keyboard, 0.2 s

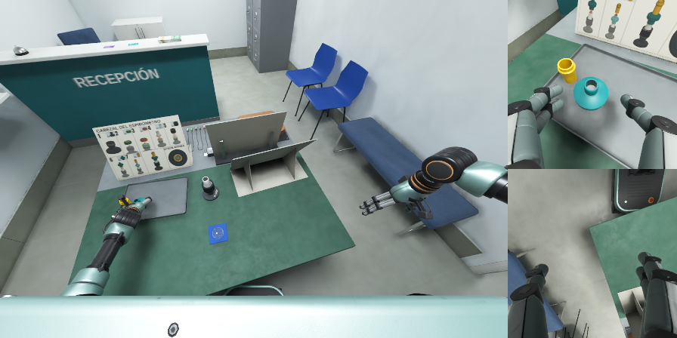R 447 546 254, 0 100 0, -100 0 0, 126, tips 0 -75 146, 12 74 147, -12 74 147. L -554 755 376, -44 66 60, 81 0 59, 83, tips 0 51 145, 12 -50 146, -12 -50 146. Base. Head 0 52. Camera 834, 0 79 61, 100 0 0

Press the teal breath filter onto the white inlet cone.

L> a8 f19 w10
